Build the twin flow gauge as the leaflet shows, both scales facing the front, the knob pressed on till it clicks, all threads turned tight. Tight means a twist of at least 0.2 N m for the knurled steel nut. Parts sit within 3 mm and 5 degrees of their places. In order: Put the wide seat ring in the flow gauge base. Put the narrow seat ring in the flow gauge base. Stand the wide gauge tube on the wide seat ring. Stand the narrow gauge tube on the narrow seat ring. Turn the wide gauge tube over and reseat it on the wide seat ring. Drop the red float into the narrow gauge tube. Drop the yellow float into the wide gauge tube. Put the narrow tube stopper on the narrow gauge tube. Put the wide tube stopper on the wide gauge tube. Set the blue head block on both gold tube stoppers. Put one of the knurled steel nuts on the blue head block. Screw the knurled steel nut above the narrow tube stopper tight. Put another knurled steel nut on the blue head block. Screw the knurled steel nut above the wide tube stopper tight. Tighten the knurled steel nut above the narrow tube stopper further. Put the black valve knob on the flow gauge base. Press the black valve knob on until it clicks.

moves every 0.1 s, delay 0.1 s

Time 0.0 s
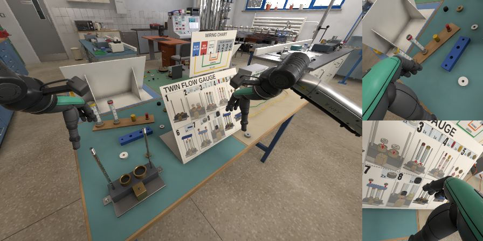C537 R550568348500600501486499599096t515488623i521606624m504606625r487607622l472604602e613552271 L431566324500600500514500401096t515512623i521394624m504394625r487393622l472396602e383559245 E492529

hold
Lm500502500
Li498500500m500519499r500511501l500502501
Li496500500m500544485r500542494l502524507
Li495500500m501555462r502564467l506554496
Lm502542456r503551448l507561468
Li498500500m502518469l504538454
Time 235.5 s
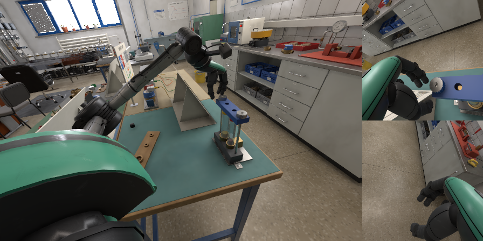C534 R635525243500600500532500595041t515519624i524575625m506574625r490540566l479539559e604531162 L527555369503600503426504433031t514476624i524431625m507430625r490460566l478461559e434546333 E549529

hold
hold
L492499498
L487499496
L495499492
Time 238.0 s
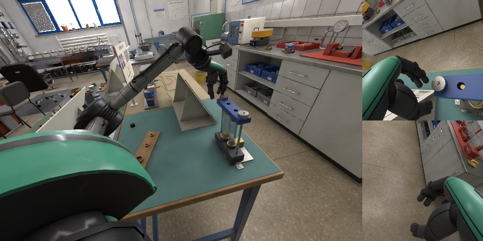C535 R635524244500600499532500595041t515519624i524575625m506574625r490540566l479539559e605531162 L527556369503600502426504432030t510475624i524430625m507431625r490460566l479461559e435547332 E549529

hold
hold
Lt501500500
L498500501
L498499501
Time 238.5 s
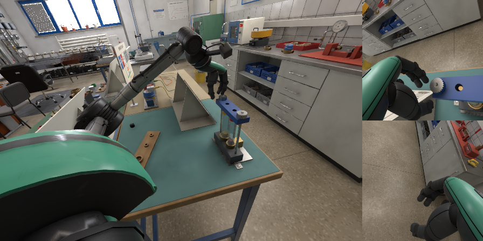C535 R635525243500600500532500595041t515519624i524575625m506574625r490540566l479539559e605531162 L527556369502600503426504433031t514476624i524430625m507431625r490460566l479461559e435547332 E549529

hold
hold
hold
L503500496499497500500t500501500i500499500m500498500
L507500492499493500500
L509501490500491500500
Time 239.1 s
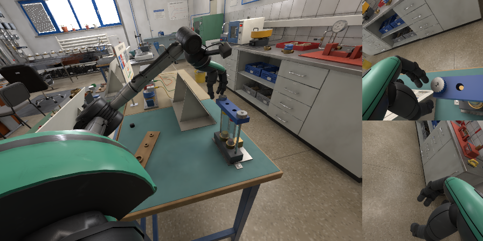C535 R635525243500600500532500595041t515519624i524575625m506574625r490540566l479539559e605531162 L528555368503600502428503430032t514477624i524430625m507430625r490460566l479461559e437548333 E549529

L509501490500491500500
L508499492500492500500
L506499494500494500500
L503500496
hold
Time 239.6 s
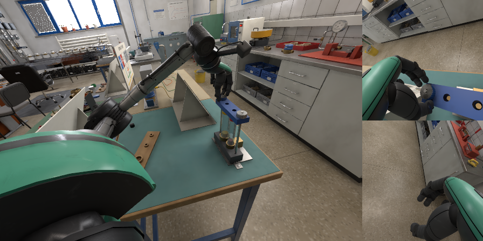C534 R635525243500600500532500595041t515519624i524575625m506574625r490540566l479539559e604531162 L532556364503600502439504421033t514477624i524429625m507429625r490460566l479461559e441549334 E549529

hold
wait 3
L501500499
hold
hold
hold
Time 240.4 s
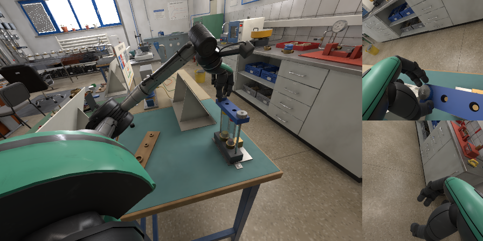C534 R635525243500600500532500595041t515519624i524575625m506574625r490540566l479539559e604531162 L532556363503600502439503421033t514477624i524429625m507429625r490460566l479461559e442549334 E549529

Lt501495500i500505500m500505500
Lt501490500i500511500m500511500
Lt500489500i500512500m500512500
Lt500490500i500505500m500502500
Lt500495498i499502499m499504498
Lt502481493i498508497m499511495r500500498l500500498
Lt503471487i497515494m499517492r500500497l501500497
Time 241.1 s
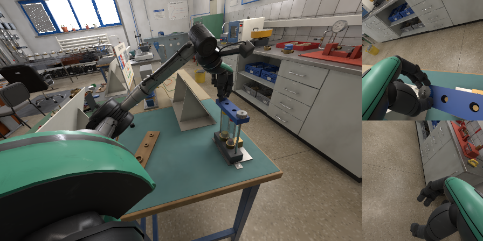C534 R635525243500600500532500595041t515519624i524575625m506574625r490540566l479539559e604531162 L532556363503600502439503421020t515471625i524437626m506434626r490460566l478461559e442549334 E549529

Lt502477492i498512496m499514494
L499499501500503500500r500500497l501499498e496496500
L497498502500508500500r500500497l501500498
L497498502501512500500t501476491m500514494l500500498
L497498502501513500500t501473489i497513495m500515493r500500497l500500498
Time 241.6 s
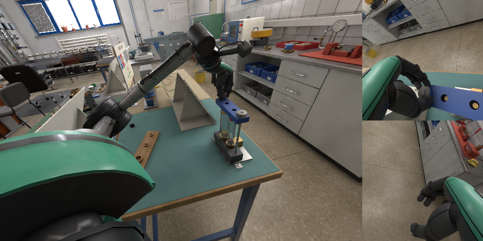C535 R634524243500600500532500595041t515519624i524575625m506574625r490540566l479539559e604531162 L532555364502600502433503426018t517470624i524438625m505435625r490460561l479460555e439548334 E549529

L497498502500514500500t500469487i497515494m500516493l500500498
L498498502500514500500t498469486i497517494m500517493r500499497l500499498
L499498502501514499500i497518493l500499498
L499498502501514499500t495469486r500499498
L498498502500515500500
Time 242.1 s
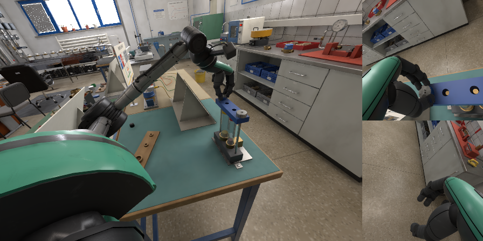C535 R634524243500600500532500595041t515519624i524575625m506574625r490540566l479539559e604531162 L532555364503600502416503445017t521469624i524438625m505437625r490459558l479459552e437548333 E549529

L499498502500515500500t493469486r500499499l500499499
L499498502500514499500
L499498502500514499500
L499498501501515500500t491469486m500515493r499499499
L499498501501515500500
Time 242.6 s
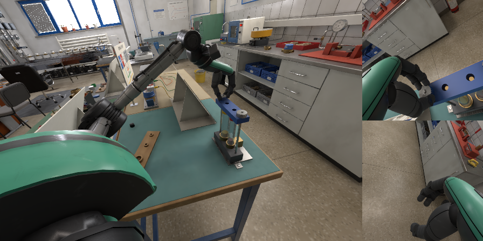C535 R634524243500600500532500595041t515519624i524575625m506574625r490540566l479539559e604531162 L532556364503600501405503469017t521469624i523437625m505437625r490458557l478458551e438548333 E549529

L500498500500515499500
L500498499500515499500
L500498499500512500500t491469486r500499500
L500498499500506500500
Lt490469486
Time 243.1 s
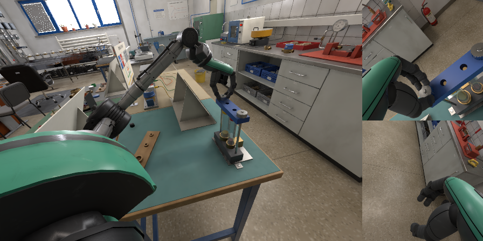C535 R634524243500600500532500595041t515519624i524575625m506574625r490540566l479539559e604531162 L532555364503600500400503491017t520469624i523437626m505437625r490457556l478458551e440549334 E549529

hold
hold
Lt494484494i499509497m501508497
Lt501500500i500500501m500501500
Lt501501500i500499500m500499500
Lt501501500i500499500m500498500
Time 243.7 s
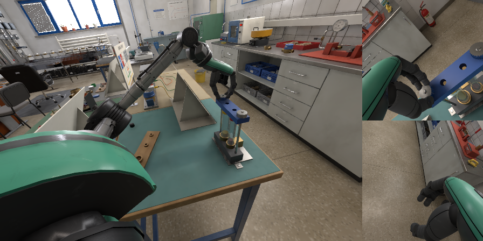C535 R634524243500600500532500595041t515519624i524575625m506574625r490540566l479539559e604531162 L532555364503600500400503491021t519471624i524435626m505436626r490457556l478458551e440549334 E549529

Lt500501499i500498499m500498499
Lt500501500i500497500m500498500
Lt498508500i500492500m500492499r500502503l501502502
L500500500t497507501m501492500r500503504l501502503
Lt497505500m501495500r500502506l501502506
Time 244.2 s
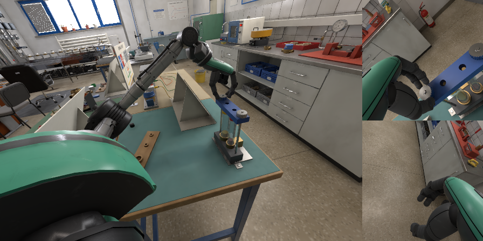C535 R634524243500600500532500595041t515519624i524575625m506574625r490540566l479539559e604531162 L532555364503600500400503492032t518476624i524430626m505430625r490458558l479459552e441550334 E549529

Li500499500l500501505
L500494499t499500500l500501503
L500485498r500500502l500500502
L502482490500498500500r500500502l500500502
L506486477500496500500r500500502
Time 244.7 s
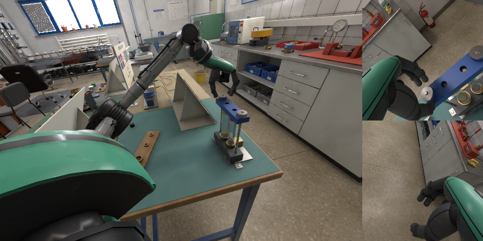C535 R634524243500600500532500595041t515519624i524575625m506574625r490540566l479539559e604531162 L532551363503600500400503492037t516479624i524427626m506427626r490460563l478461558e442549334 E549529

L508493466500495500500r500500502
L509499461500494500500
L509504462500494500500e496497499
L508506467500494500500
L505509477499496500500
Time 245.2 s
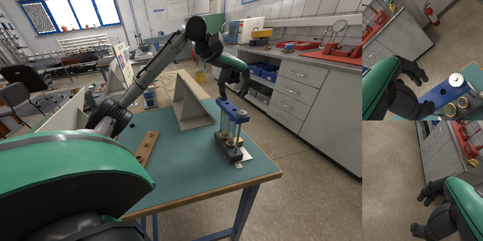C535 R634524243500600500532500595041t515519624i524575625m506574625r490540566l479539559e604531162 L536550345503600501402504481037t516479625i524427626m506427626r490460566l478461559e441548334 E549529

L503515487499498500500
L501514495
hold
hold
L500499500
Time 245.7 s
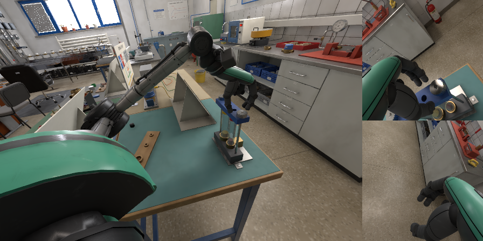C535 R634524243500600500532500595041t515519624i524575625m506574625r490540566l479539559e604531162 L537555340503600501402504478037t516479625i524427626m506427626r490460566l478461559e439549333 E549529

hold
hold
L500500497500495500500t500499500i500502500m500501500
L501500494500490500500m500502500
L501500491500487500500
L501500490500485500500t499499500
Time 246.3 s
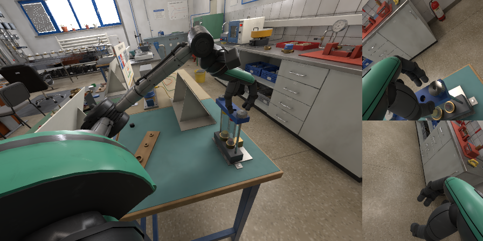C535 R634524243500600500532500595041t515519624i524575625m506574625r490540566l479539559e604531162 L538555338504600501405504469035t516479625i524429626m506428626r490460566l478461559e439549333 E549529

L501500490500486501500
L501500491500488501500
L501500493500490500500
L500501495500492500500
L500500497
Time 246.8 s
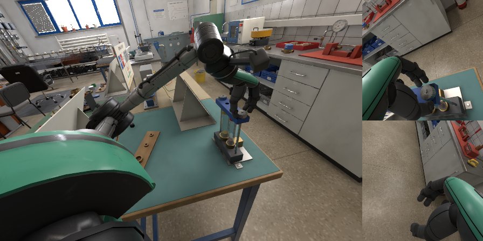C535 R634524243500600500532500595041t515519624i524575625m506574625r490540566l479539559e604531162 L538555334503600502415504448034t515478625i524429626m506429626r490460566l478461559e443549334 E549529

hold
hold
Lt500497500i500504500m500503500
Lt500491500i500510500m500509500
Lt500488500i500513500m500513500
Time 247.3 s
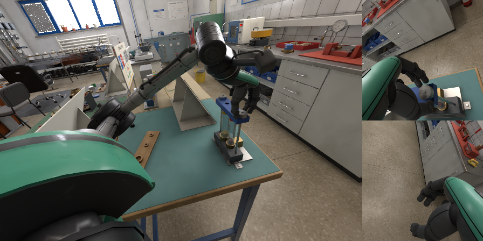C535 R634524243500600500532500595041t515519624i524575625m506574625r490540566l479539559e604531162 L538555333503600502416503446027t515475625i524433626m506432626r490460566l478461559e443549334 E549529

Lt500488500i500507500m500511500
Lt501494498i499504498m500503498
Lt502480493i498509496m500509495r500500498l501500498
Lt504469486i497516493m499515491r500500497
Lt504466484i497518493m499517491l501499497
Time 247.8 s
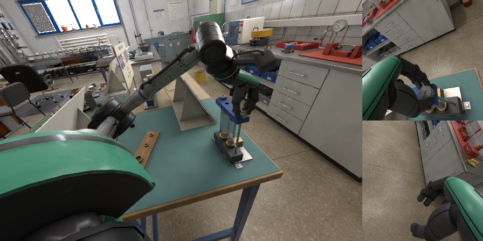C535 R634524243500600500532500595041t515519624i524575625m506574625r490540566l479539559e604531162 L538555333503600502416503447019t515471624i524438626m506436626r490460564l479461558e443549334 E549529

Lt504465485i497519493m499518491r500500497
L499499500501505500500t504466485r500500497l501500498
L498499501501510500500l500500498
L498499501500513500500r500500497l500500498
L499499501500513500500
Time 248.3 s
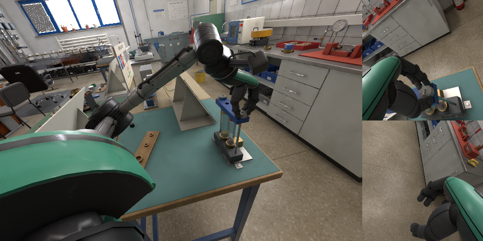C535 R634524243500600500532500595041t515519624i524575625m506574625r490540566l479539559e604531162 L538555334503600502410503457018t517470624i524437626m506437625r490460560l479460554e441549334 E549529

L499499500500513500500r500499497l500499498
L499499500500513500500
L500499499500513500500
L500499498500512500500t500466485i497520492m499517492r500499498l500499498
L500499498500508499500
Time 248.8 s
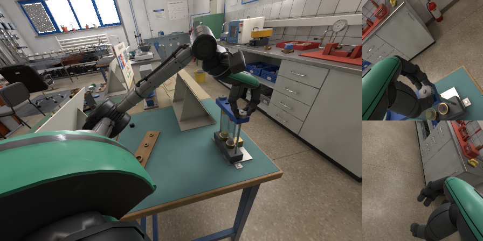C535 R634524243500600500532500595041t515519624i524575625m506574625r490540566l479539559e604531162 L538556333503600501402503479018t517470624i524438626m506437625r490459557l478459552e440549333 E549529

hold
Lr499498499
Lt502469487i496516494m501516493
Lt501476491i496511496m501513494
Lt502472489i496513495m501515493
L500498500t502469487i495515494m500517492
Lt502470488m500516493
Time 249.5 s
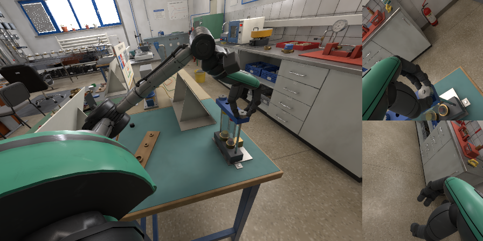C535 R634524243500600500532500595041t515519624i524575625m506574625r490540566l479539559e604531162 L538555333503600501402504482018t515470624i524439625m505436625r490457556l478458551e439549333 E549529

L500498500t502469487m500517492
Lt503466485i497518493m500518491
Li497518493
hold
L500498501500503500500
L500498503500509500500
L500498504500513500500
L500498503500514500500
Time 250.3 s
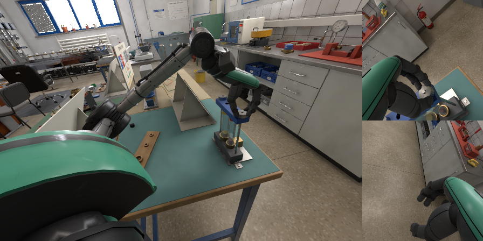C534 R634524243500600500532500595041t515519624i524575625m506574625r490540566l479539559e604531162 L538555334503600500400503493017t517470624i525439625m505437625r490457556l478458551e440550334 E549529

L500498502500514500500
L500498502500514500500t498466485m500516493
L501498502501514500500
L501498502501514499500
L501498502500514499500
